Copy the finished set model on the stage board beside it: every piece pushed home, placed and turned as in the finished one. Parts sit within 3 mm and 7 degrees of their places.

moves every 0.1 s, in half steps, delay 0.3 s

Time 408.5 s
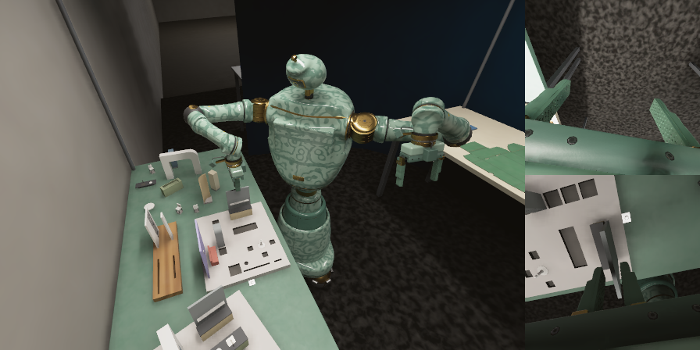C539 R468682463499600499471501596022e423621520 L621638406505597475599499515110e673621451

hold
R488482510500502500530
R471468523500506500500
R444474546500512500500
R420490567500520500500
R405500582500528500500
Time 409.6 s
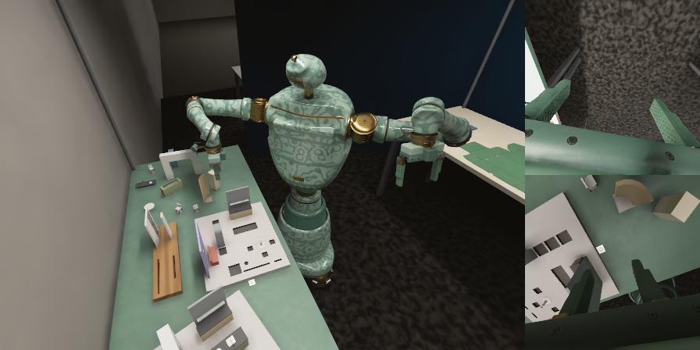C539 R441678486500600499500501600052e420624556 L621638406504597475599499515110e673621451

R410502598502552502500
R410504600502554502500
R412502603502556502500e545530572
R414502603500554500500e542528560
R416502605500552500500e538524551
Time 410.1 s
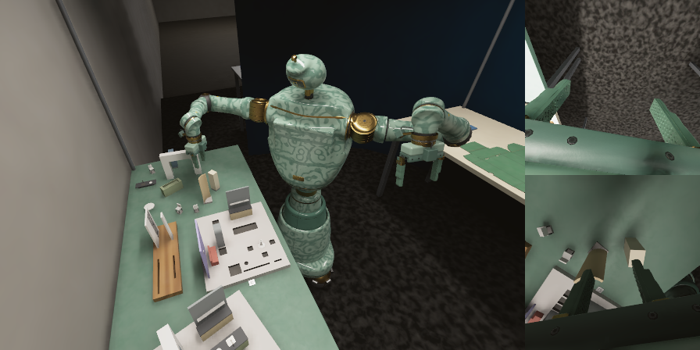C539 R417679511500600499545501589052e429632583 L621638406504597475599499515110e673621451

R416502607502552502500e534514541
R418504609502550502500e529510533
R420504611502548502500e523504525
R424510611502544502500e517504517
R428520609502538502500e510504512
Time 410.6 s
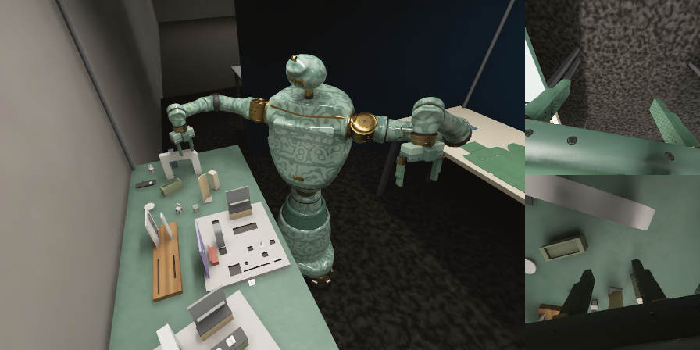C539 R395679539500600499581501559052e439637596 L621638406504597475599499515110e673621451

R436534601502530502500e506506506
R443542592502522502500e504508502
R459540570502516502500e500508498
R472534547502510502500e498508496
R483524529
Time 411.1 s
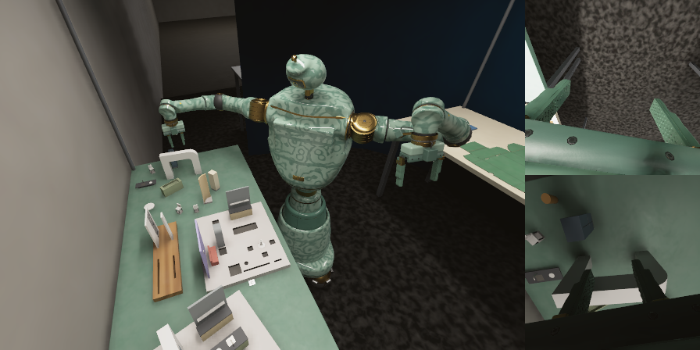C539 R377686567500600499595500530052e442639599 L621638406504597475599499515110e673621451

R491516514502502502500
R496508506
hold
hold
hold
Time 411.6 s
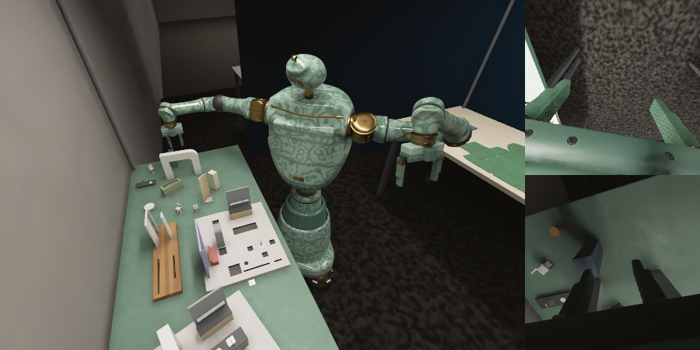C539 R373693574500600500597501526052e442640598 L621638406505597475599499515110e673621451

R482492497
R464490491
R453504486500498500500
R453524486
R470544493
R488560498
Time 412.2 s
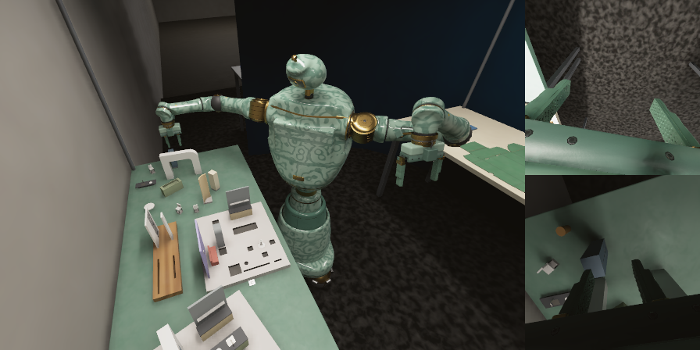C539 R368692573500600500597501526052e437638592 L621638406505597475599499515110e673621451

R498560502
R500550502e502516496
R500534500
R500520500
R500508500
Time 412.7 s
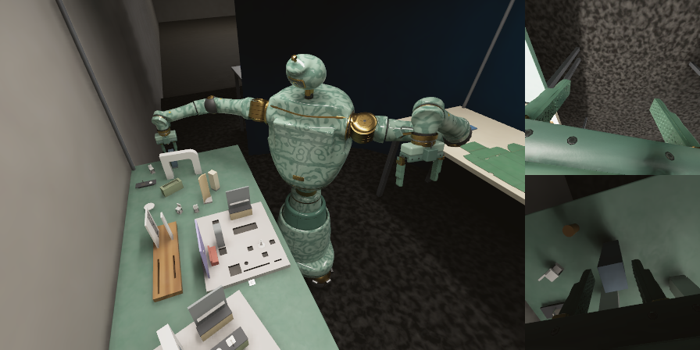C539 R363705572500600500596500527052e433639587 L621638406504597475599499515110e673621451

hold
hold
R502500500500500500460
R502500500500500500460
R500498500500500500460
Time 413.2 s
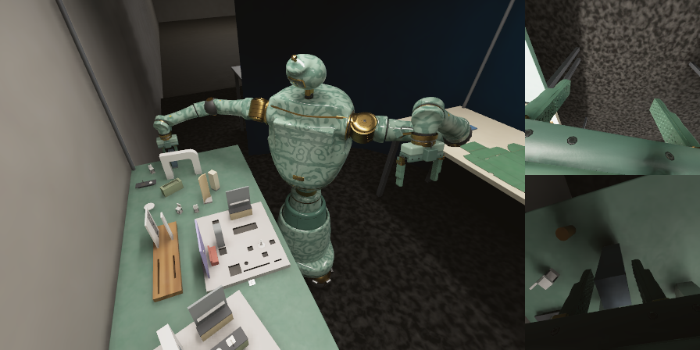C539 R363709572499600500596501527052e433640587 L621638406505597475599499515110e673621451

R500498500500500500490
R500498500500500500490
R500500502500500500490
hold
R500498500
hold
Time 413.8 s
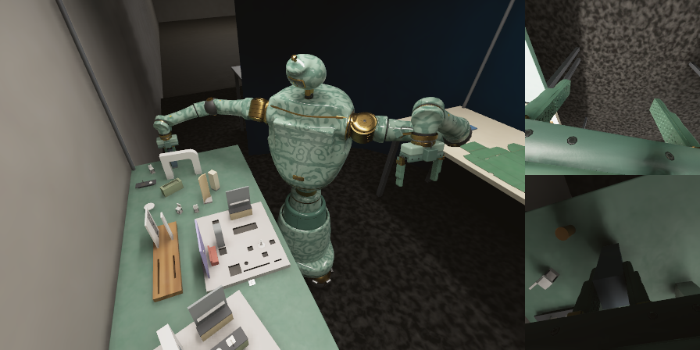C539 R363709572499600500596501527029e433640587 L621638406505597475599499515110e673621451

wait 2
R502482498
R504462496
R508438490
R511416482
R517396471
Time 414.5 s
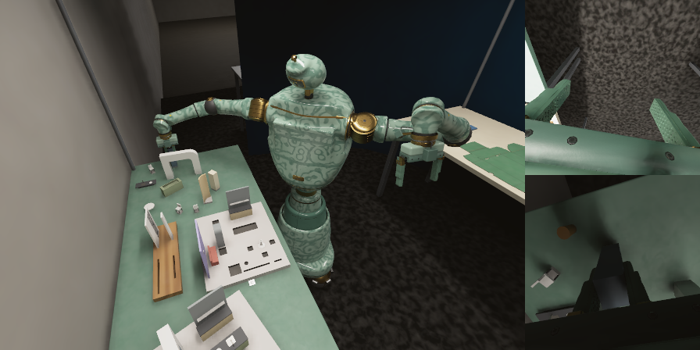C539 R363703571499600500596501527029e433639588 L621638406505597475599499515110e673621451

R523384465
R526378457e496480498
R530384449e494476492
R540406434e494466492 Le500496502
R549434420e494466492 Le498498500
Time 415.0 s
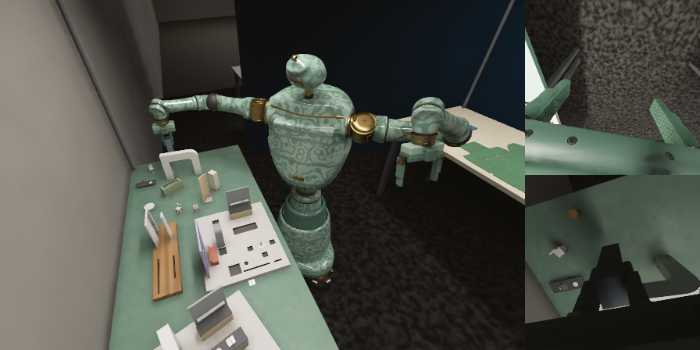C539 R368677564499600500596501526029e435634590 L621638406505597475599499515110e673621451

R560464404500498498500e496476490
R566488391e487490482
R570498387e483500475
R570498387
R570500389
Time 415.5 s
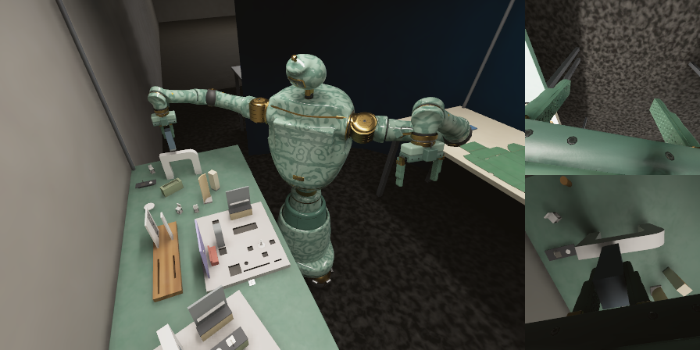C539 R383662538498600500596502527029e433628588 L621638406505597475599499515110e673621451

R570500387
R570500387498498498500
R572500385
R572500385e469496419
R570502387e473488413
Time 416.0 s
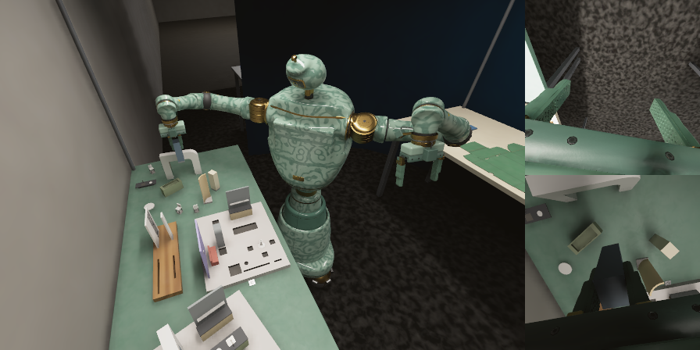C539 R401662508499600500596501527029e426628575 L621638406505597475599499515110e673621451

R570508389e480494407
R568516389
R568532391
R566544393498498498500
R562558400
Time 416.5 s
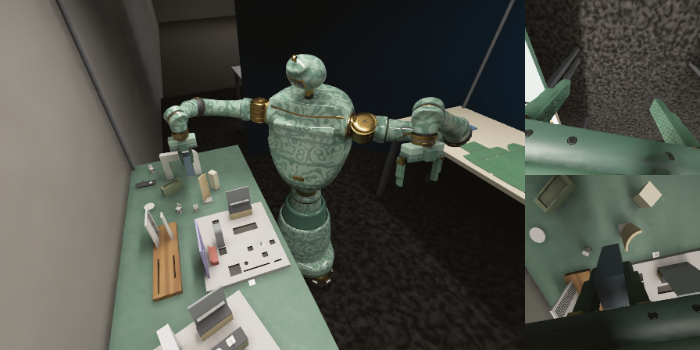C539 R419664478499600500596501528029e420627551 L621638406505597475599499515110e673621451

R560570404
R559574408
R557574412
R553578418
R545576430
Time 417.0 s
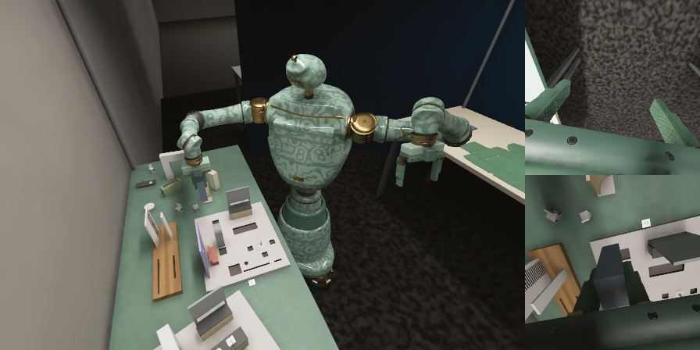C539 R433679455500600500596501528029e421635526 L621638406505597475599499515110e673621451

R530566455
R515554477
R506538492
R502522498
R500510500
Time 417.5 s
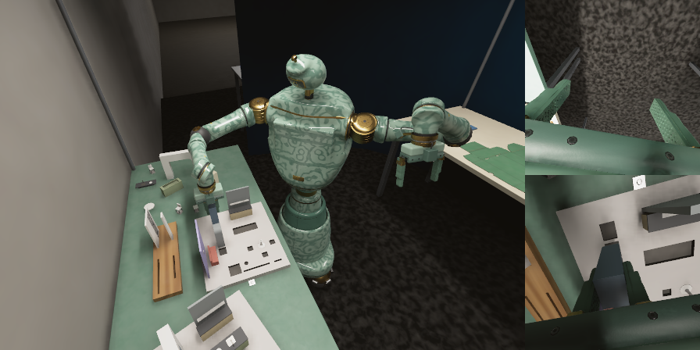C539 R442697439500600499596501528029e428646511 L621638406505597475599499515110e673621451

hold
hold
hold
R500504500
R500510500500498502500
R500512500
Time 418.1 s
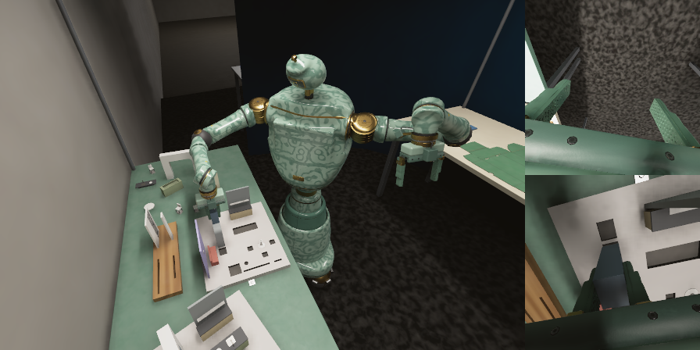C539 R443701439499600499596501529029e429647511 L621638406505597475599499515110e673621451

R500510502
R500510502
R500512500
R500514500
R500510500
